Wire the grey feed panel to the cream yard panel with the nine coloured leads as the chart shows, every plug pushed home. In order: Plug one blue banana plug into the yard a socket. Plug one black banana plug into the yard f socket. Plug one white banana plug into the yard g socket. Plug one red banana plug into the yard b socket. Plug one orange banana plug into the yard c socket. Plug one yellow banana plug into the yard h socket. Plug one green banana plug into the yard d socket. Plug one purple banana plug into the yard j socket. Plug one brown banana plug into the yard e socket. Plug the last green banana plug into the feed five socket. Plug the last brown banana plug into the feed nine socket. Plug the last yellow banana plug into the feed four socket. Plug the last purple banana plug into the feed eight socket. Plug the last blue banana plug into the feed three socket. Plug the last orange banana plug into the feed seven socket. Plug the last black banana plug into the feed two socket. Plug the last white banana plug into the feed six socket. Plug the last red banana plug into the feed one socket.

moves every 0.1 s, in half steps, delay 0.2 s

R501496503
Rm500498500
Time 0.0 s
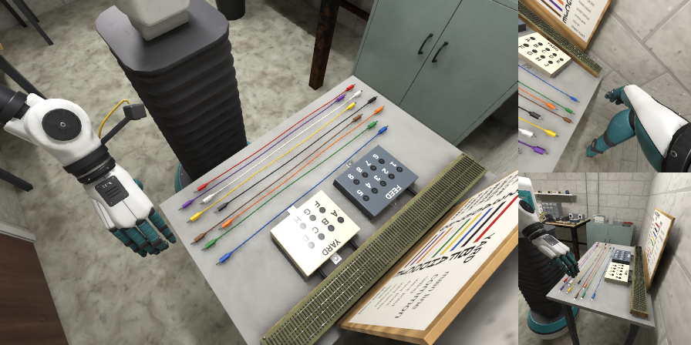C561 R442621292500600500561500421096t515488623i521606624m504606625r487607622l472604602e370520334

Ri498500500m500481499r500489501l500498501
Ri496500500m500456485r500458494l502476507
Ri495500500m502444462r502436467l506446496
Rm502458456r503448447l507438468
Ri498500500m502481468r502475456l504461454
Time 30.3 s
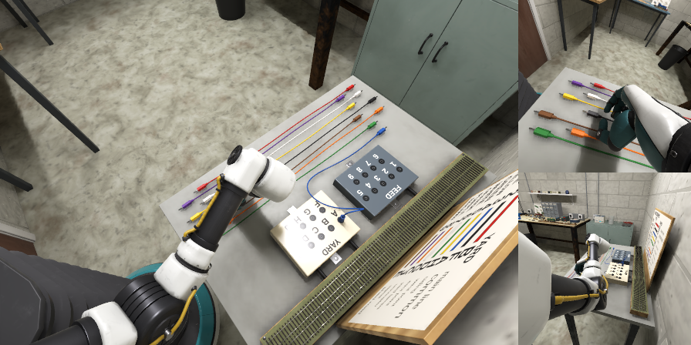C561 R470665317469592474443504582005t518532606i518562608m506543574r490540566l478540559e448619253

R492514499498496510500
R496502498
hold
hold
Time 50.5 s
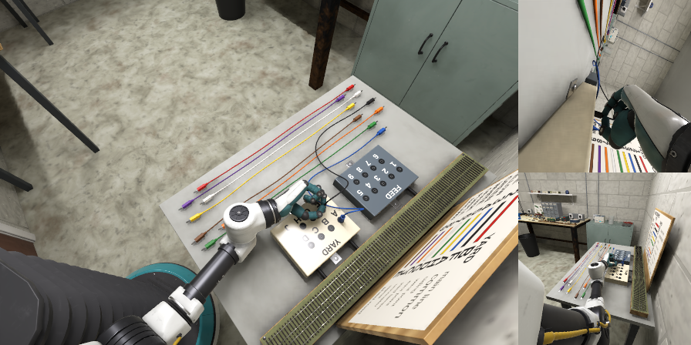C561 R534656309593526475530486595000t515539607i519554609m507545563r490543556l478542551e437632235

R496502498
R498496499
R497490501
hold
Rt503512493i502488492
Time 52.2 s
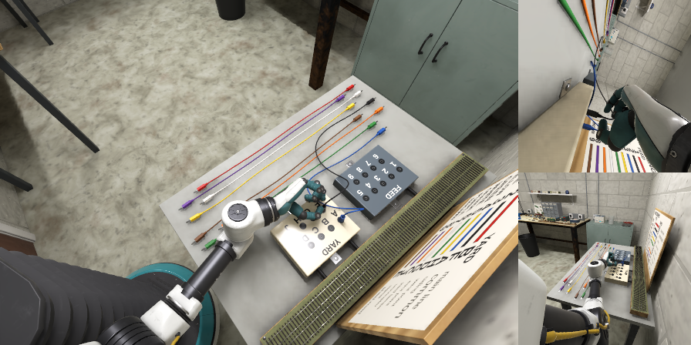C561 R532653310593527475530488595006t517532607i518562608m507544573r490540564l478540557e434633235

R374474525492484536500l500500502
R374492525488482543500
R380504523488480549500
R390510523487478555500
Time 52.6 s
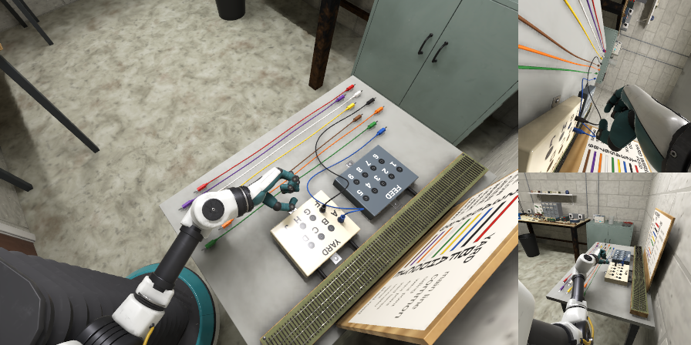C561 R510647314588544481522497597005t517532607i518562608m507543574r490540566l478539559e417638237

R403514520487476557500
R414514518486474559500
R424518516486474559500
R435518514486474559500
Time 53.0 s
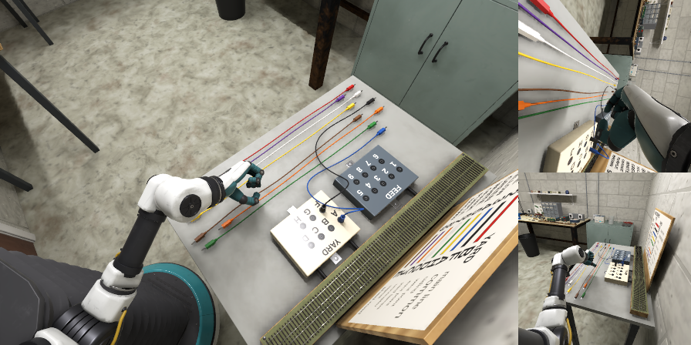C561 R489651318569572489505511599005t517532607i518562607m507543574r490540566l479539559e411637243

R443518513486474559500
R450518509486476559500
R455520509484476558500
R458520506483476560500
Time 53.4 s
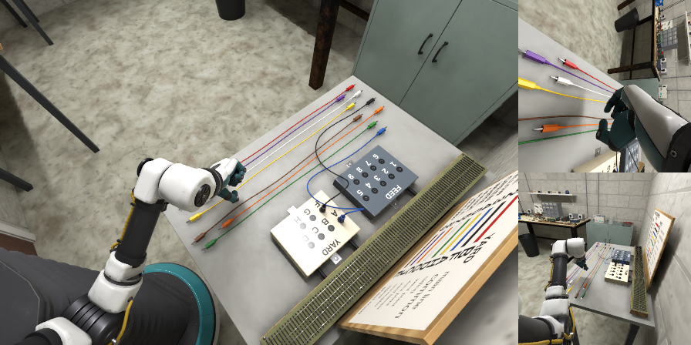C561 R475656322539592491481517597005t517532607i518562607m507543574r490540566l479539559e420635246

R463520506485476561500
R468520504486478559500
R472522505486478559500
R476524505485478557500
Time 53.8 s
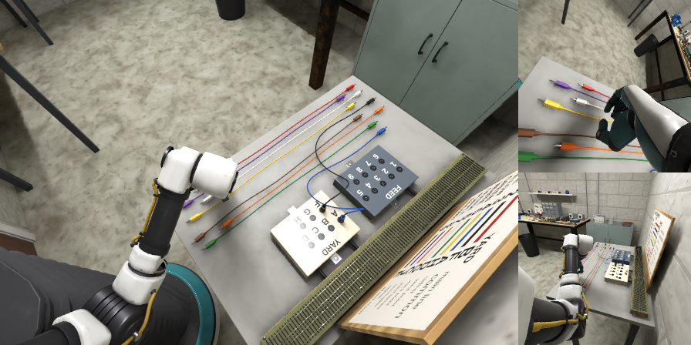C561 R465661323503599485458514590005t517532607i518562607m507543574r490540566l479539559e432630250

R481524503488480549500
R484524502490486539500
R485526500493490527500
R487522499496494516500
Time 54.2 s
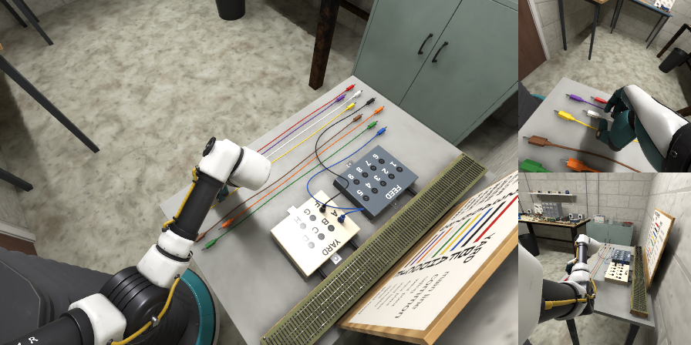C561 R460665324471592475442504581005t517532607i518562608m507543574r490540566l479539559e440622258

R492512499500498506500
R498500499
hold
hold
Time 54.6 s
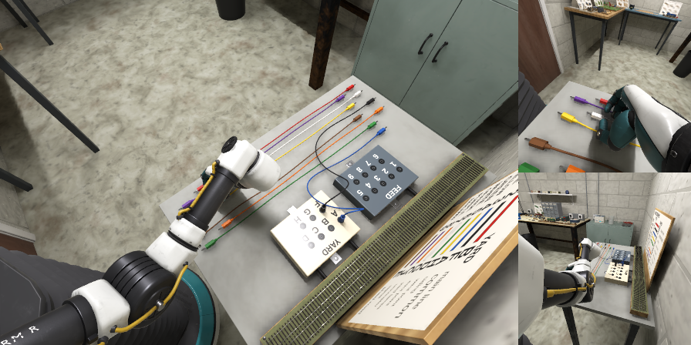C561 R457669324463588471439500579005t517532607i518562607m507543574r490540566l479539559e442619260

hold
hold
R498508499
R498518499
R498522499
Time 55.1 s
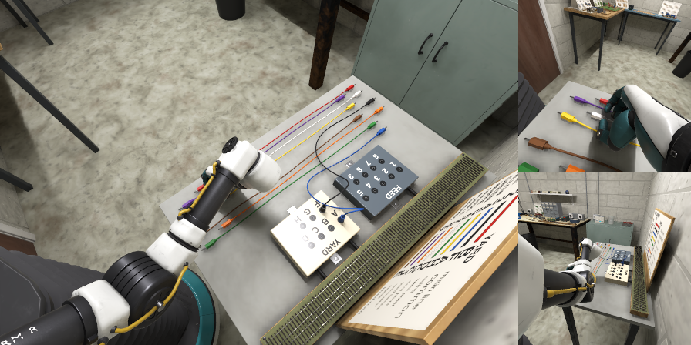C561 R458670324463588472439500579005t517532607i518562607m507543574r490540566l479539559e442619260

R498520499
R498516499
R496512498
R496508498
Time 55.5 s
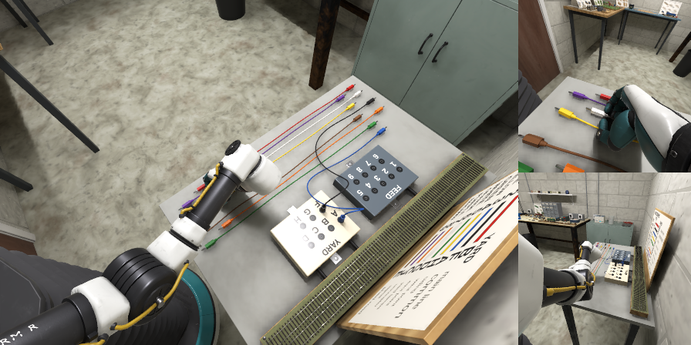C561 R458674324463588471439500579005t518532606i518562607m507543574r490540566l479539559e442618262

Ri500500501
hold
Rr499500500
hold
Rt499505501i500496501
hold
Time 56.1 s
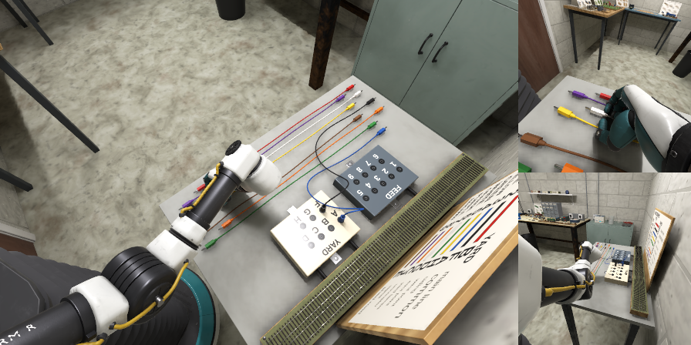C561 R458674324463589472439500579005t519532606i518561607m507543574r490540566l478539559e442618262

Ri500496500
Ri501495500r501500500
hold
Rt498497500i500496501
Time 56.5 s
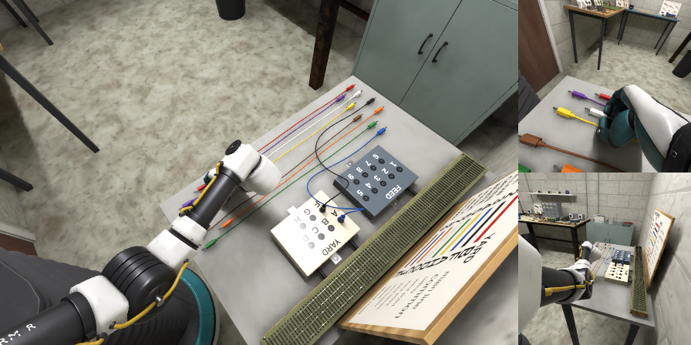C561 R458674324463589472439500579000t519536606i519558607m507543574r490540566l478539560e442618262

Rt498502498i500496498m500500499r500500499
Rt499507495i501492495m500500497r500500497l500500497
Rt500513493i502489493l501500497
Rm500500497r500500497
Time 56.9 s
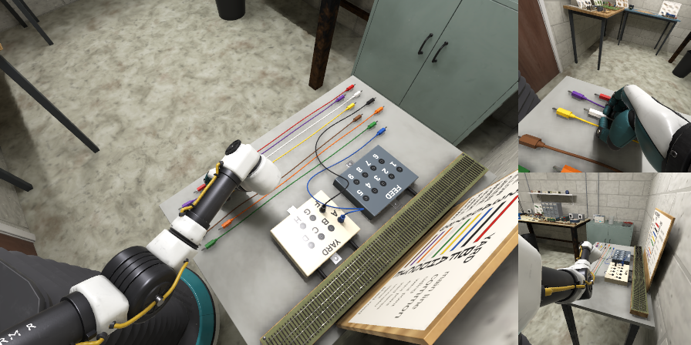C561 R458674324463589472439500579000t519536605i519555607m507543573r490540565l478539559e442618262

R497502497t500511495i501491496m500500497r500500497l501501498
R495494496m500500497l501500498
R497484497m500500497r500500497l500500498
R496470498t502510495m500500497r500500497l500500498
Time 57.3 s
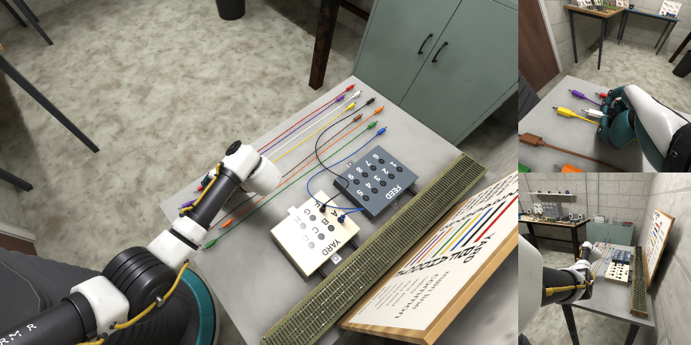C561 R458674324463589472439500579000t518539604i525552606m507543569r490540562l479540556e442618262

R498458499t502507497i495495497m500500497l500500498
R496450498t502503499i495498499m500500497r500501497l500501498
R497456497i496496498m500500497l500501498
R496474498t502504499m500501498
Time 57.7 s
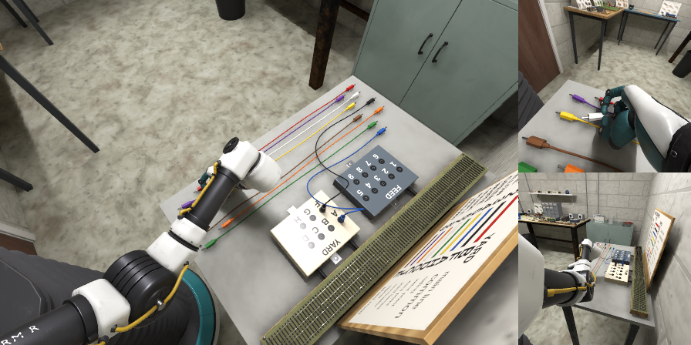C561 R458668324463589472439500579000t516539605i521553607m507543565r491540559l479540553e442619260

Rr499501499l500501499
hold
hold
Rm500501499r500501499
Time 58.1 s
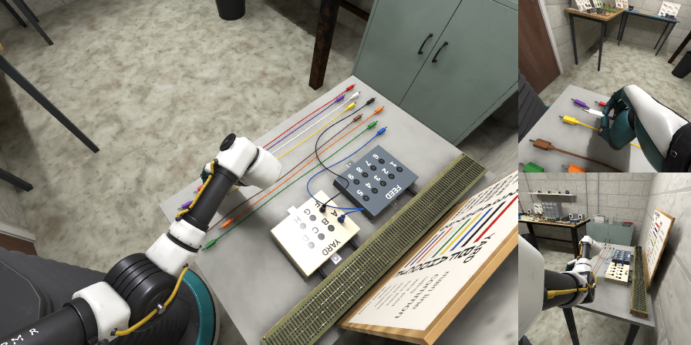C561 R458665324463588471439500579000t516538606i519553608m507544563r490542557l478542551e442620260

hold
R503486497501502492500
R509474495503508482500
R526460489508514466500
R542456483511522455500t502506497i501494497r500501500
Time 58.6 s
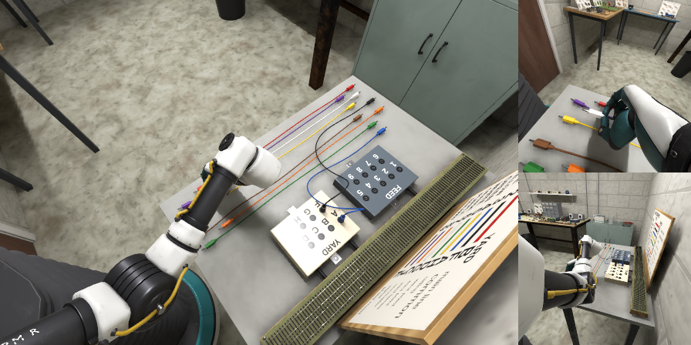C561 R459663324467591473441502581000t516538606i519553608m507545562r490542556l478542551e442621258

R559458479514524447500t502507496i501492496
R566464478514526447500t502509496i501491495
R570468478514526445500t502510495i502490494
R570472478513526445500t503512494i503489493
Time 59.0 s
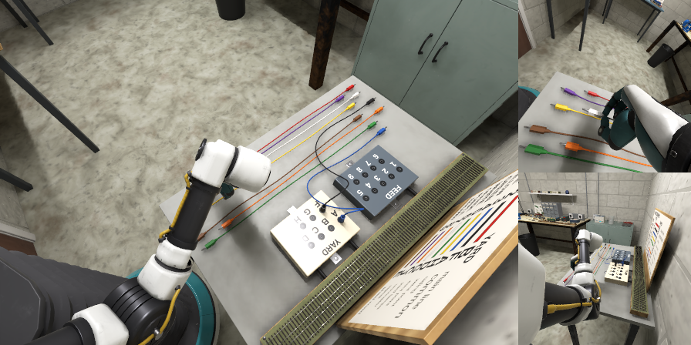C561 R471656321495599484457512589000t516538606i519553608m507545562r490543556l478542551e440627248

R568478477513526445500t503513493
R571480476513526445500
R571482476513524443500i503488493
R571484476513524443500
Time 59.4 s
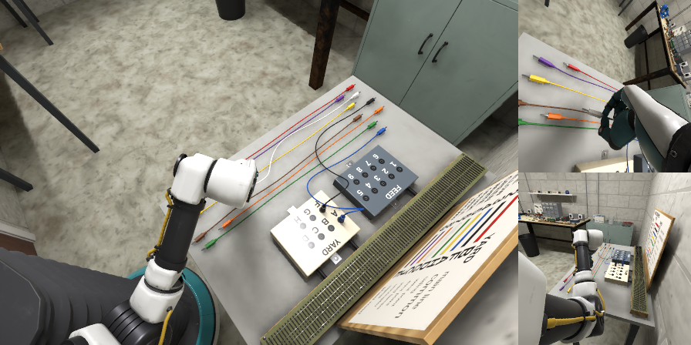C561 R487651317529595491479516597000t516539606i519553608m507545562r490543556l478542551e437631240

R571486476513526443500
R571488476513526443500
R572492478513526443500
R573494476513526443500
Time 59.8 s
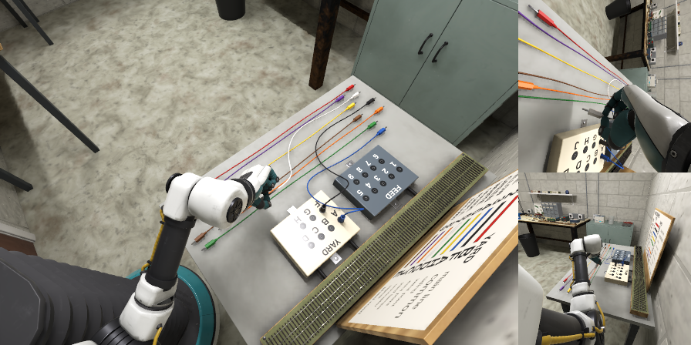C561 R503648312561579491501510599000t516539606i519552608m507545562r490543556l478542551e432635233

R572496478513526445500
R572500478513526445500
R567502480511524448500
R557508483511520455500
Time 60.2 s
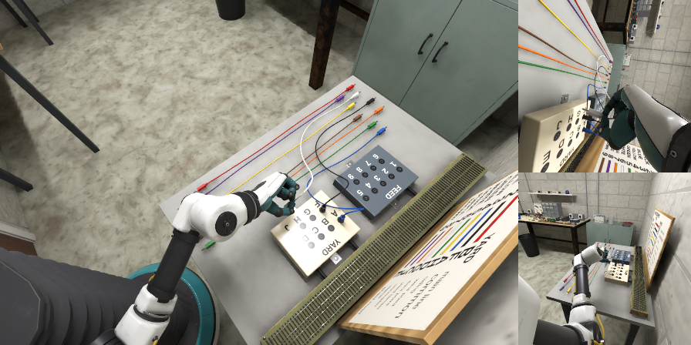C561 R518646307583553484521497598000t516539606i519552608m507545562r490543556l478542551e429636229

R545512486509514463500
R534514491505510472500
R522514494503506484500t502511494i502490494l500500499
R510512498t502507496i501493496r500500499
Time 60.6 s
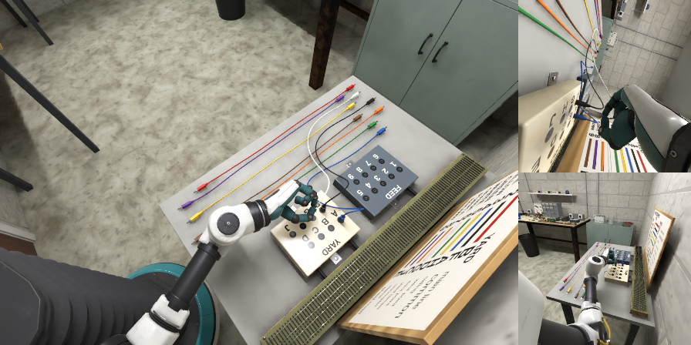C561 R528648304592532477529485594000t516539606i519552608m507545562r490543556l478542551e433635227

R501510498t502506497i501494497
R498506499
R498504499
hold
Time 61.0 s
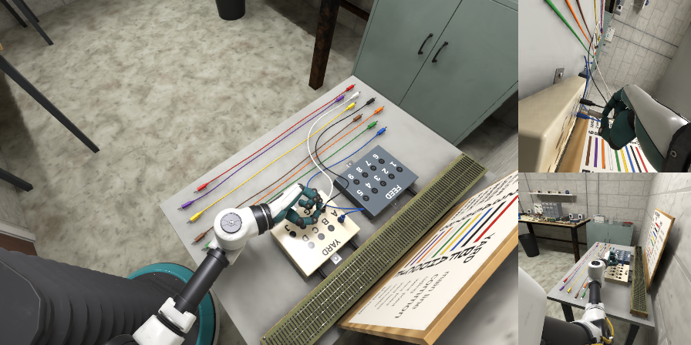C561 R530650304592529476530484594000t516538606i519552608m507545562r490543556l478542550e434634227

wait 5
R494498498
R493500497
hold
R494500500
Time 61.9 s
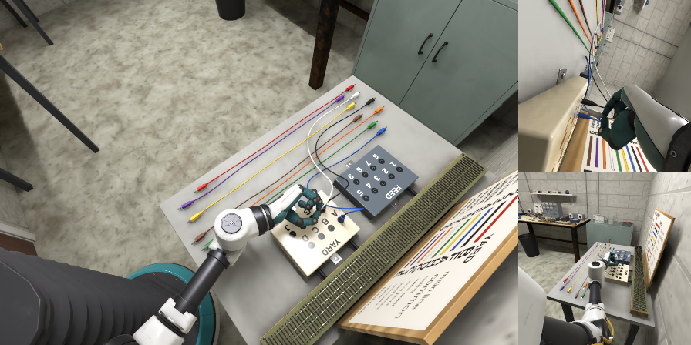C561 R530651303592529476530484594000t516538606i519552608m507545562r490543555l478542550e434635227

R496504500
R496506498
R498506499
R498504499
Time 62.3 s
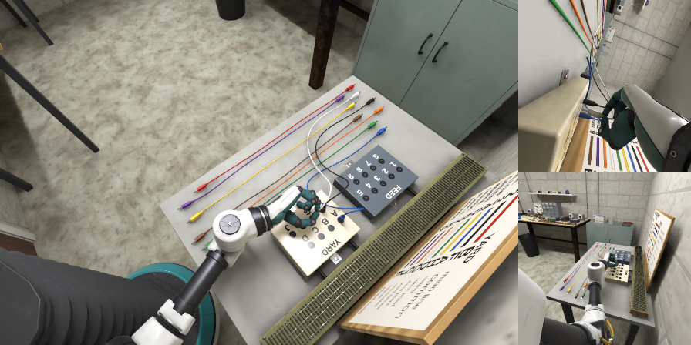C561 R529652303592529476530484594000t516538606i519552608m507545562r490543555l478542550e433635227

R494504504494500498500
R489502506489500495500
Rt502507497
Rt503509496i502492495
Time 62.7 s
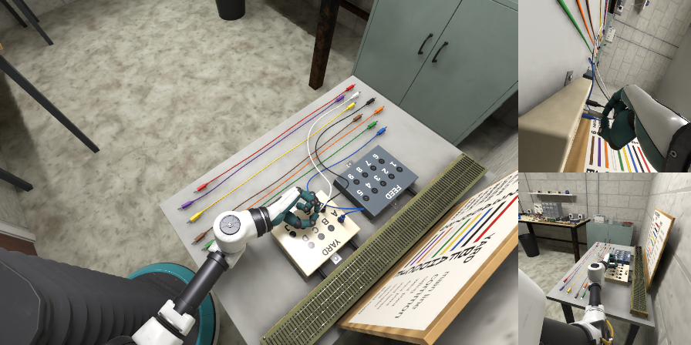C561 R529653303593528475530485594000t516538606i519552608m507545562r490543555l478542550e433635228

Rt503510495i502491494
Rt503511494i502490493
Rt502512493i500488492
Rt503513492i502488492
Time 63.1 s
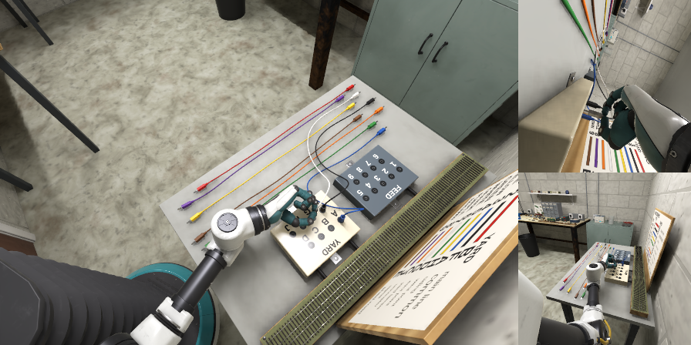C561 R528653304593526474530487595000t516538607i520553609m507545562r490543555l478542550e433635228

hold
R497500501
R498506499
R497512497
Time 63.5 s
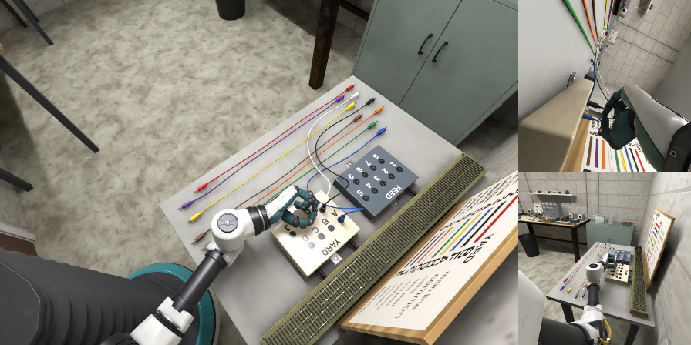C561 R528653304593526474530487595000t516539606i519552608m507545562r490543555l478542550e432635228

R497518497
R497518497
R499518497
R497522497
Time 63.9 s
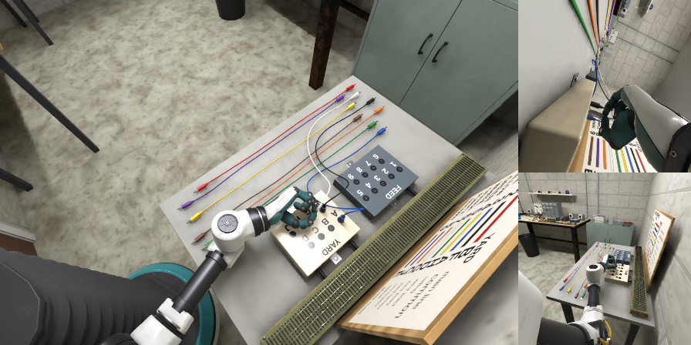C561 R528655304593526474530487595000t515539606i519553608m507545562r490543555l478542550e433635228

R497522497
R497520497
hold
R497516497
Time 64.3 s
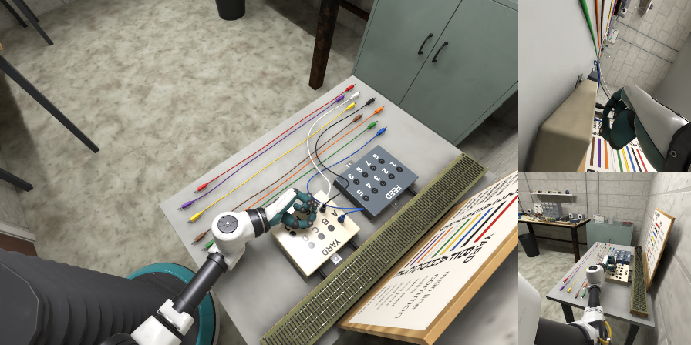C561 R528656303593526475530487595000t515539606i519553608m507545562r490543555l478542550e433635228

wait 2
R498508499
R498500499
R497494501
R497492501
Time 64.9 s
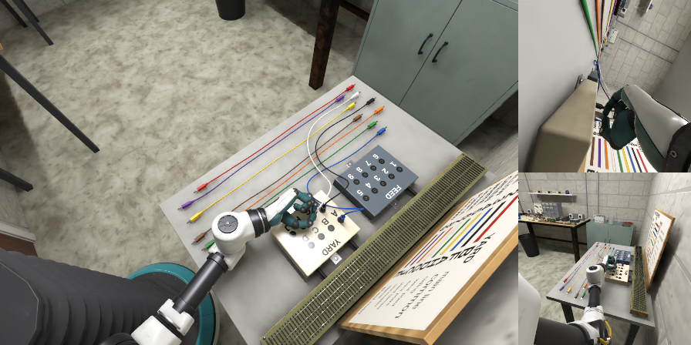C561 R528656304593526475530487595000t515539606i519553608m507545562r490543555l478542550e433635228

R496492500
R496492500t503509495i502491495
Rt503506497i501494497
Rt502507497
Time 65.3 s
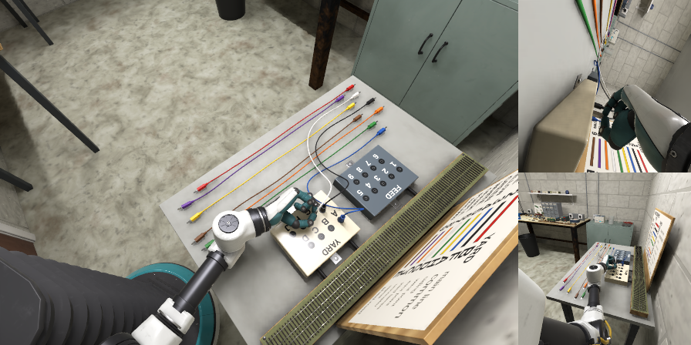C561 R528656304593527474530488595000t516539606i519552608m507545562r490543555l478542550e432635228

Rt503508496i502492496
Rt502507496i501494496m500500501r500500501l500500501
R497498501t501502498i499499498m500499505r500498503
R496500500t500496500i497505498m500497508r500498506l501498504
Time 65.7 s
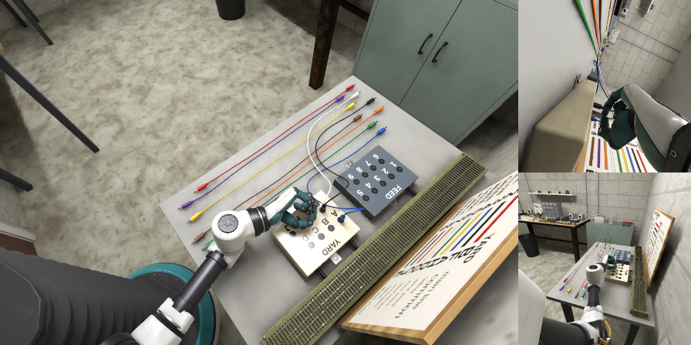C561 R528655304593526474530487595000t517538607i522553609m507545562r490543556l478542551e432635228

R496496500t501494501i499508500m500499508r500498509l501498505
R489488500499498502500t501494501i499509500m499500507
R480476500497498507500t500497500i499505501l500499503
R466470503496494516500m500500503r500500502l500500502
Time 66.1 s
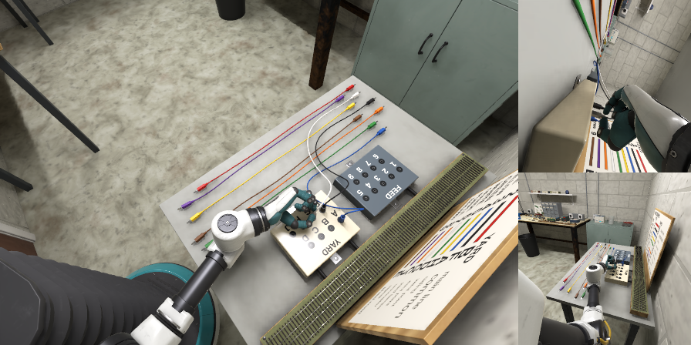C561 R527655304593526475529488595003t518533607i518560608m507543571r490540564l479540556e432635228

R454472507495490528500
R447478512492486536500i500499500l500500502
R438482517491482542500
R430490522488478549500
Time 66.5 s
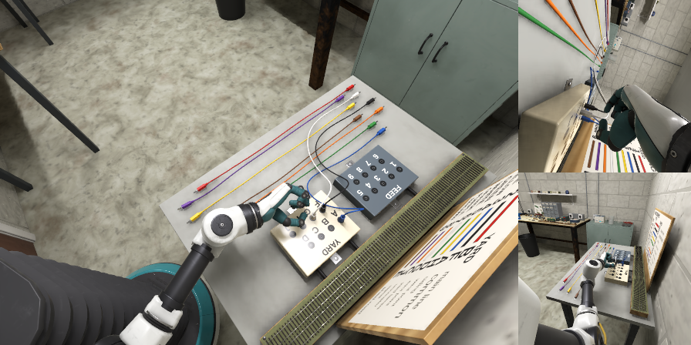C561 R520651305589541479525496597005t517532607i518562608m507543574r490540566l478539558e427637228

R421496528487476555500l501500501
R419500533486474559500
R418502535487474562500
R418506535487474562500
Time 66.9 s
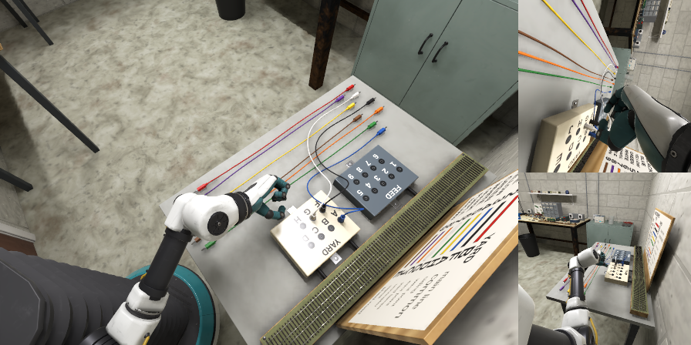C561 R505651310573568487508509599005t517532607i518561608m507543574r490540566l479539559e425637233

R421508534485474561500
R421512532486474559500
R423514533486476559500
R423518533487476562500
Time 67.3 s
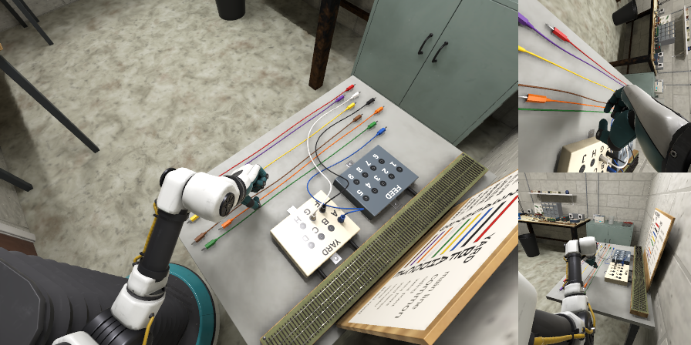C561 R488654317543590491485517597005t517532607i518561608m507543574r490540566l479539559e429634241

R425518534487476562500
R427522534485476561500
R427524534485478561500
R429528535485478561500
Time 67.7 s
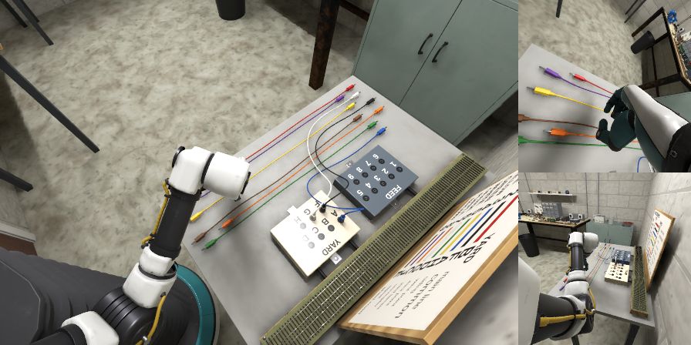C561 R472659324506599486461515591005t517532607i518561608m507543574r490540566l479539559e434629250

R432530532487478555500
R442530530490480550500
R452530527493486538500
R463528521494492524500
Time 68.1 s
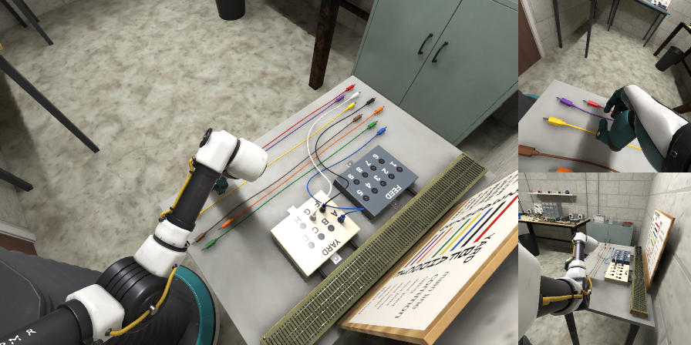C561 R458665330472593475444505582005t517532607i518561608m507543574r490540566l479539559e438621262

R475522513497496512500
R486510507
R495500502
hold
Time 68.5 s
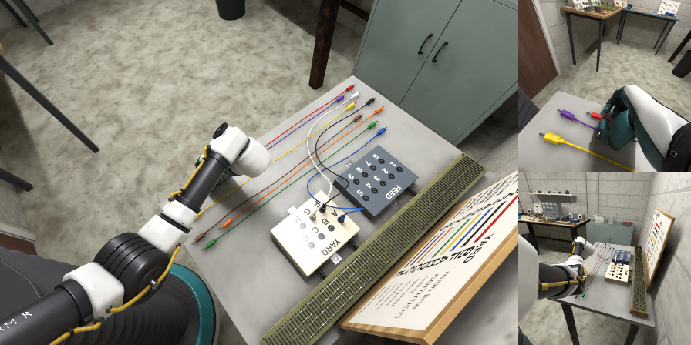C561 R452669333462588471440500580005t517532607i518561608m507543574r490540566l479539559e438616268

hold
R499506497
R499516497
R498522499
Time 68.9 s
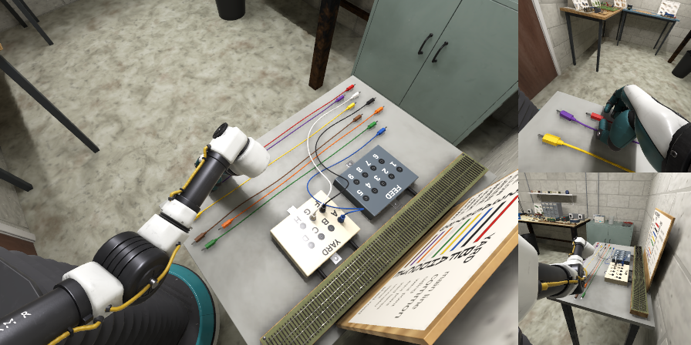C561 R452670333462588472440500580005t517532607i518561608m507543574r490540566l479539559e438616268

R498520499501498498500
R498516499
R498512499
R496508498
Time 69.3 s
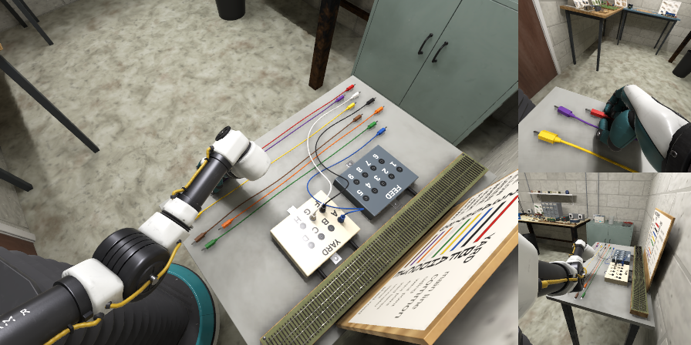C561 R452674333463588472439500579005t518532606i518561608m507543574r490540566l479539559e439614270

hold
hold
Rt499505500i500496500
hold
hold
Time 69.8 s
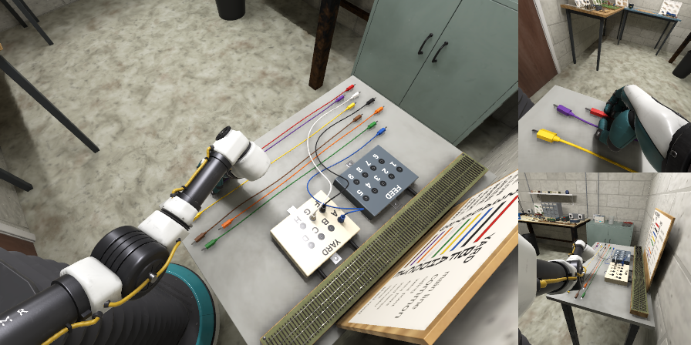C561 R452674334463589472439500579005t518532606i518561607m507543574r490540566l479539559e439613270

Ri501496501
Ri500496501
Rt499498500i500501500
Rt499504498i500496498m500500499r500500499l500500499
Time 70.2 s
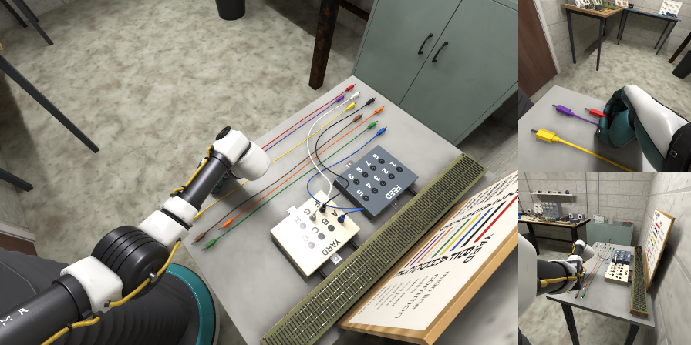C561 R452674334464589472439500579000t519536606i519556607m507543574r490540566l479539559e439613270

Rt500509496i502492496m500500497r500500497l500500497
Rt500512495i502489495
R497498497t500511495m500500497r500500497
R495490496m500500497r500500497l501501498
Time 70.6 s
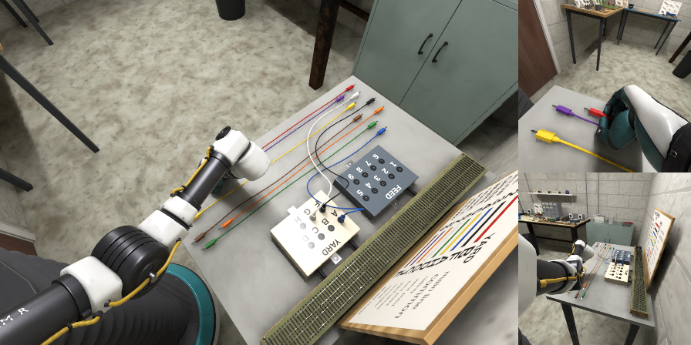C561 R452674334464589472439500579000t519537605i520554606m507543572r490540564l479539557e439613270

R495476496t500511494i501491495m500500497l501501498
R496464498t500509495i500492496m500500497r500500497l501501498
R499452497t500506498i500495499m500500497r500500497l500500498
R498452499t501504498i501496499m500500497l500500498
